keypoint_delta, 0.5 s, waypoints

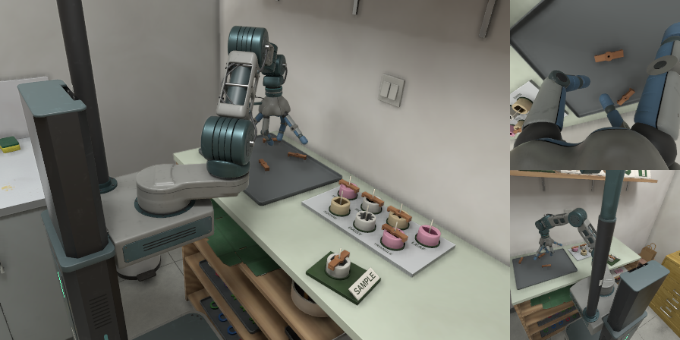R 90 581 1342, 8 100 -6, 63 0 78, 31, tips 0 -25 158, 124 0 138, 0 25 158, -124 0 138. Base. Camera 713, 1 47 88, 100 -3 0

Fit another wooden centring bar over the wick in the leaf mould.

R465555527501499502498499494t500501500i499500500m500499500r501500500 B500500500
